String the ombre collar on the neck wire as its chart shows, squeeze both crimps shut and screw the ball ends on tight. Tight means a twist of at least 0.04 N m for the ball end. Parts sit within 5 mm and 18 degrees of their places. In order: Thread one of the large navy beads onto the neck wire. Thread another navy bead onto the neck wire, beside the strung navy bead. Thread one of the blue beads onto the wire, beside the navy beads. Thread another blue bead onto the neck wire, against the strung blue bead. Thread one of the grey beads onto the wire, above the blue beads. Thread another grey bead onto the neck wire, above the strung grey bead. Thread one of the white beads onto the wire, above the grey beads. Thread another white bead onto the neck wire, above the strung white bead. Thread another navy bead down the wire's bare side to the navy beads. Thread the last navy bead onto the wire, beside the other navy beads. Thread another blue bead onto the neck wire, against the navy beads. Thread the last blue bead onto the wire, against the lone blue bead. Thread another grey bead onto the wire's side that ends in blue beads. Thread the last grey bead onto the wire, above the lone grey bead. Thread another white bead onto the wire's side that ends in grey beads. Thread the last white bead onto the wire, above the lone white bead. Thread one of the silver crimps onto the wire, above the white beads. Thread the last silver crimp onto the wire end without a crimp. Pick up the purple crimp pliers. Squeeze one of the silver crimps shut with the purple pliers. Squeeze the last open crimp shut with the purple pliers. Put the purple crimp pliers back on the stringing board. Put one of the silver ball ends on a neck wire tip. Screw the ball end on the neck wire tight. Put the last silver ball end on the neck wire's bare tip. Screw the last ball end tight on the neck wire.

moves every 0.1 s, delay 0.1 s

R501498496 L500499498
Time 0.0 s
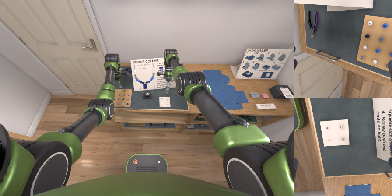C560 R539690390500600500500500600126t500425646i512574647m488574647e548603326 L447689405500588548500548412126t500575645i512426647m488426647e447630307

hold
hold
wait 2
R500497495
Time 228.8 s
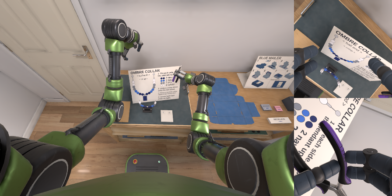C560 R553663393427530562449416480005t500488629i512510630m488510630e564649273 L479617392491594532581489557072t500545645i512457647m488456646e459630306

R539509491499489471500
R542508489498489471500
R545508487496489472500
R547506485495489472500
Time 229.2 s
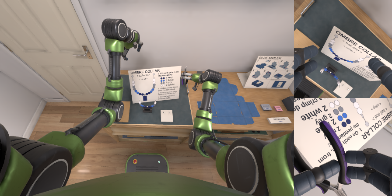C560 R567668390434555551427439471005t500488629i512510630m488510630e567648276 L479617392491594532581489557072t500545645i512457647m488456646e459630306

R550505483493489472500
R551503480492489472500
R553500478490490473500
R555497475488490474500
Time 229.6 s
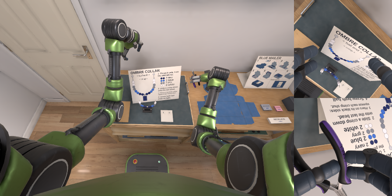C560 R586671384451578538414464463005t500488629i512510630m488510630e570647279 L479617392491594532581489557072t500545645i512457647m488456646e459630306

R556495474487491475500
R556492472486491475500
R552489471486492477500
R547487472486493480500
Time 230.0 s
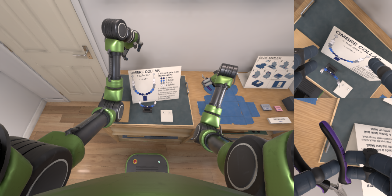C560 R607670375475595520411486456005t500488629i512510630m488510630e573645281 L479617392491594532581489557072t500545645i512457647m488456646e459630306

R539487475487494484500
R530489479489496487500
R520492485492497491500
R510495492
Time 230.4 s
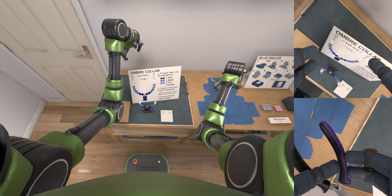C560 R623666366496600503413498450005t500488629i512510630m488510630e576644283 L479617392491594532581489557072t500545645i512457647m488456646e459630306

hold
hold
hold
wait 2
R498499499
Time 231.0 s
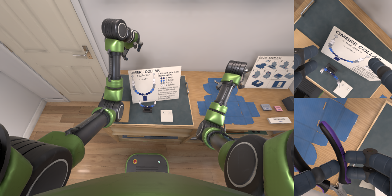C560 R626665364500600499414499449005t500488629i512510630m488510630e576643284 L479617392491594532581489557072t500545645i512457647m488456646e459630306

hold
hold
R498498499
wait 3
B501501502
B504504510
B509509521
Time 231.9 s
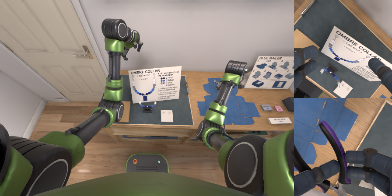C560 R625665364500600499414499449005t500488629i512510630m488510630e576643283 L479617392491594532582489557072t500545645i512457647m488456646e459630307

B513514533
R495499501500500499500 L494501502 B517519544
B521523554
R497498499 B524527562
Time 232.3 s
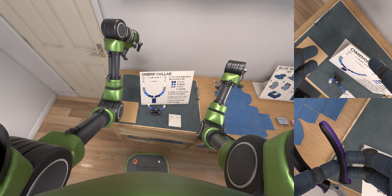C560 R624665365500600500414499449005t500488629i512510630m488510630e577643281 L478617393490594532581489557072t500545645i512457647m488456646e460629307

B526530569
B528531573
B529532576
B528533577
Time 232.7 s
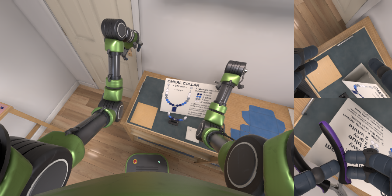C560 R625665364500600500414500449005t500488629i512510630m488510630e579643279 L478617392491594532581489557072t500545645i512457647m488456646e462629306

B528533575
B527531571
B525529567
B522525560
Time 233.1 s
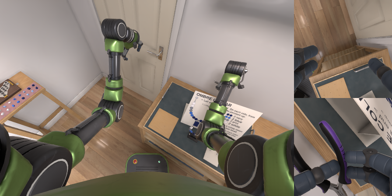C560 R626665364500600499414500449005t500488629i512510630m488510630e579643279 L479617392491594531581489557072t500545645i512457647m488456646e463629305

B520521551
B516517541
B512513531
Rt500505497i500496498m500494496 B507508519
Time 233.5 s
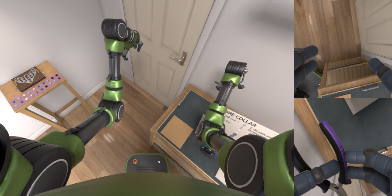C560 R626665363500600499414500449005t500488629i512510630m488510630e578643281 L479617392491594532581489557072t500545645i512457647m488456646e461630305

hold
hold
hold
hold
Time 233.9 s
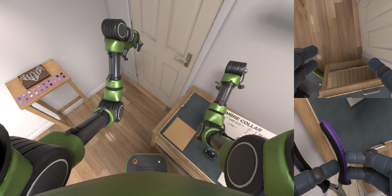C560 R626665364500600500414500449005t500488629i512510630m488510630e576644283 L479617392491594532581489557072t500545645i512457647m488456646e459630306

hold
hold
hold
hold
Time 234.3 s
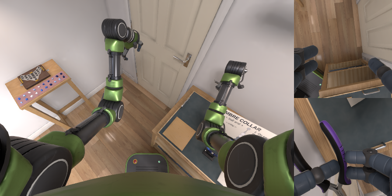C560 R625665364500600499414500449005t500488629i512510630m488510630e576643283 L479617392491594532581489557072t500545645i512457647m488456646e459629306

hold
hold
hold
hold
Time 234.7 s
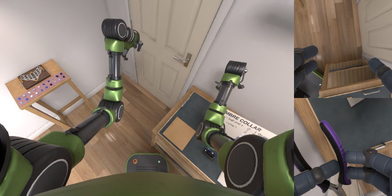C560 R626665364500600500414500449005t500488629i512510630m488510630e576643283 L479617392491594532581489557072t500545645i512457647m488456646e459629307

R498507499
R498516499
R499529499499500501500
R499539499
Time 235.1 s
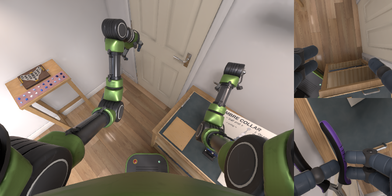C560 R626669364500600499414500449005t500488629i512510630m488510630e576644282 L479617392491594532581489557072t500545645i512457647m488456646e459629306

R499548499499499501500
R499553498499499501500m500495497
R499556498
R499557498499500501500
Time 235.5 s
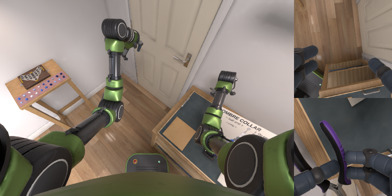C560 R625687364498600497414497448005t500488629i512510630m488510630e575645280 L479617392491594532581489557072t500545645i512457647m488456646e459629306

R499557499500500501500
R499557499500499501500
R499557499
R499556499
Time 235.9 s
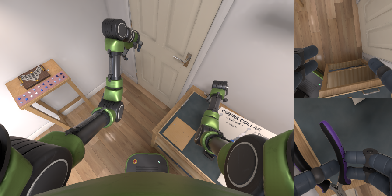C560 R625709364496600496415495448005t500488629i512510630m488510630e574646279 L479617392491594532581489557072t500545645i512457647m488456646e459629306

R499554499
R498551498
R498542499
R499533499
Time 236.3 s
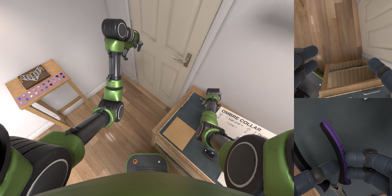C560 R625729364496600496415494448005t500488629i512510630m488510630e576644283 L479617392491594532581489557072t500545645i512457647m488456646e459629306

R499521499
R499512498500500500500t500504498i500497499m500497498
R499504499t500501499i500499499m500499499
Rt500499500i500501500m500501500
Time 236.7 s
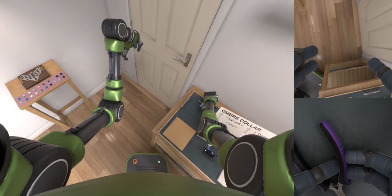C560 R625737364496600496415494448005t500488629i512510630m488510630e578641287 L479617392491594532581489557072t500545645i512457647m488456646e459629306

Rt500498500i500502500m500502500
Rt500497500i500504500m500503500
Rt500496500i500505500m500504500
Rt500493500i500509500m500508500
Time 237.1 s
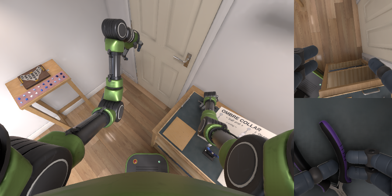C560 R625737364496600496415494448011t500485629i512513630m488513630e579641288 L479617392491594532581489557072t500545645i512457647m488456646e459629306

hold
Rt500496500
hold
hold
Rm500501500
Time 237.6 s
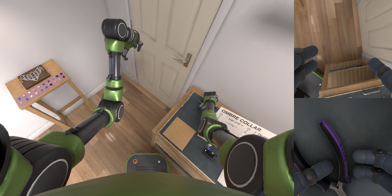C560 R625737364496600496415494448025t500478629i512521630m488521630e579641288 L479617392491594532581489557072t500545645i512457647m488456646e459629306

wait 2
R499495499
R499490498
R499484498
R499480498
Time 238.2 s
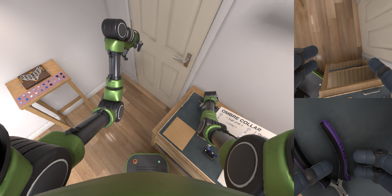C560 R625735364496600496415495448026t500478629i512521630m488521630e578641287 L479617392491594532581489557072t500545645i512457647m488456646e459629306

R499475499
R499473499
R499470500
R499468499
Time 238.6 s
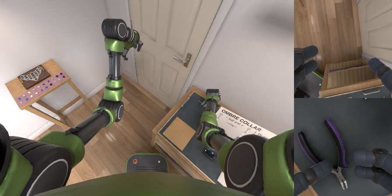C560 R625727364496600496415495448026t500478629i512521630m488521630e576644283 L479617392491594532581489557072t500545645i512457647m488456646e459629306

R500461499
R500453499
R499445499
R499441499
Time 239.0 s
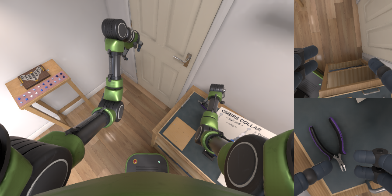C560 R625712364496600496415495448026t500478629i512521630m488521630e575645279 L479617392491594532581489557072t500545645i512457647m488456646e459629306

R499438499
R499438499
R499438499
R500438500
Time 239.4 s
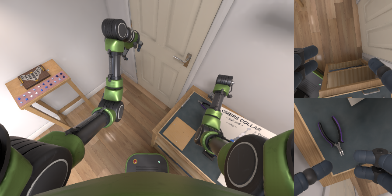C560 R625690364496600496415495448026t500478629i512521630m488521630e574646279 L479617392491594532581489557072t500545645i512457647m488456646e459629306

R499441499
R499445499
R499454499
R499464499
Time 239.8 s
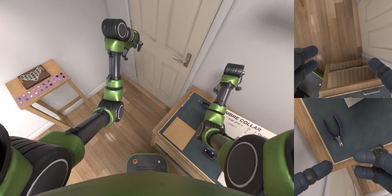C560 R625669364496600496415495448026t500478629i512521630m488521630e576644283 L479617392491594532581489557072t500545645i512457647m488456646e459629306

R499478499
hold
hold
hold
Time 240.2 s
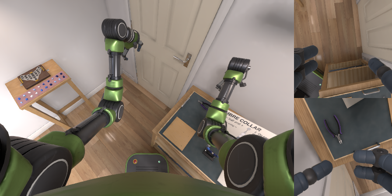C560 R625662364496600496415495448026t500478629i512521630m488521630e578642286 L479617392491594532581489557072t500545645i512457647m488456646e459629306

hold
B499499497
B496496489
B491492478
B486487466
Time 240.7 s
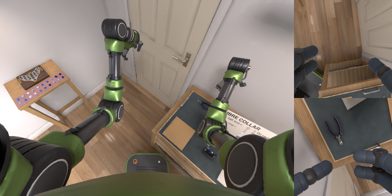C560 R626662364496600496415495448026t500478629i512521630m488521630e579642285 L479617392491594532581489557072t500545645i512457647m488456646e460629306

B482483455
B478480446
B474477438
B471475431
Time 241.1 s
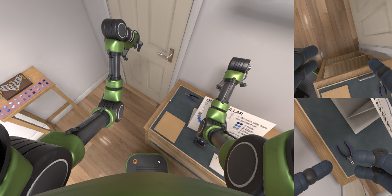C560 R625662363496600496415495448026t500478629i512521630m488521630e578642285 L479617392491594532581489557072t500545645i512457647m488456646e459630305

B470474427
B469474424
B468473423
B468473425
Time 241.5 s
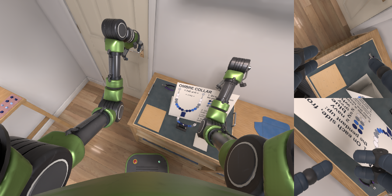C560 R625662364496600496415494448026t500478629i512521630m488521630e578642285 L479617392491594532581489557072t500545645i512457647m488456646e458630306

B470474428
B472476432
B475479439
B479482448
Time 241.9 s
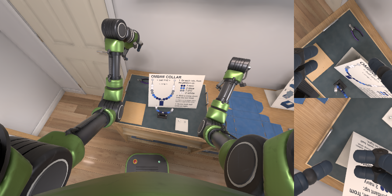C560 R625662364496600496415494448026t500478629i512521630m488521630e577642286 L478617392490594532581489557072t500545645i512457647m488456646e457630307

B483485457
B487488468
B492492479
hold
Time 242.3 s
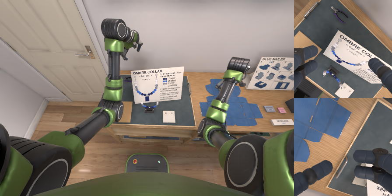C560 R624662365496600496415494448026t500478629i512521630m488521630e577642287 L478617393491594532581489557072t500545645i512457647m488456646e457630307

hold
hold
hold
hold
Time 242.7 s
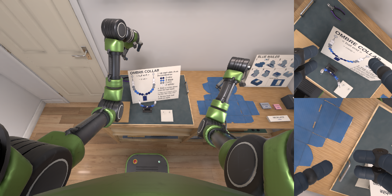C560 R625662364496600496415494448026t500478629i512521630m488521630e578642286 L478617393491594532581489557072t500545645i512457647m488456646e458629306

hold
hold
hold
hold
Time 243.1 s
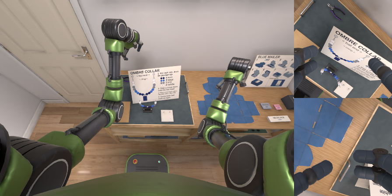C560 R625662364496600496415494448026t500478629i512521630m488521630e578642286 L479617392491594532582489557072t500545645i512457647m488456646e458630307

hold
hold
hold
R487504502500498500500t500503500i500497500m500497500 L499490495503500499500
